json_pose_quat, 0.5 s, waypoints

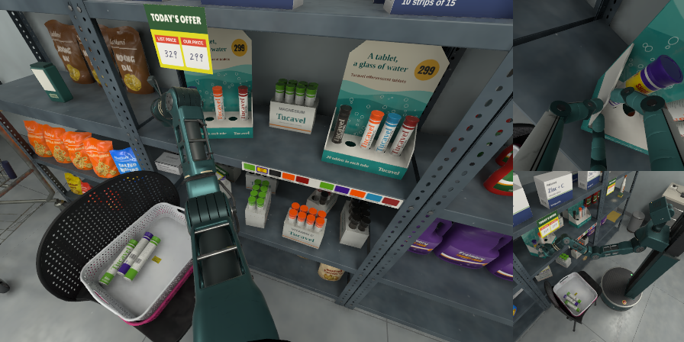R 734 356 484, 80 14 -58, 17 -98 0, 20, tips 0 -1 148, 23 13 153, -24 14 153. Base. Head 9 43. Camera 112 14 851, 73 12 -68, 16 -99 0
{"arm": {"position": [0.734, 0.356, 0.484], "rotation": [0.040, -0.887, -0.078, -0.454], "gripper": 0.020, "thumb": [0.000, -0.001, 0.148], "index": [0.023, 0.013, 0.153], "middle": [-0.024, 0.014, 0.153]}, "base": [0.000, 0.000, 0.000], "head": [0.161, 0.742]}

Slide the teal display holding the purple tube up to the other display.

{"arm": {"position": [0.737, 0.354, 0.484], "rotation": [0.011, -0.892, -0.018, -0.452], "gripper": 0.023, "thumb": [0.000, 0.010, 0.141], "index": [0.022, 0.013, 0.152], "middle": [-0.022, 0.013, 0.152]}}
